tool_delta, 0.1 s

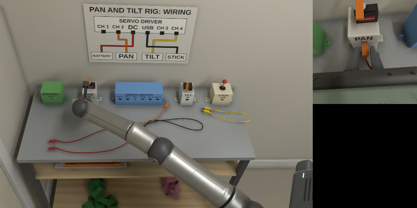R -233 1102 993, -5 65 76, 100 0 6, 22. Camera 1154, 5 74 67, 100 -7 0

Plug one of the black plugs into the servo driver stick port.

R502500484501501499500
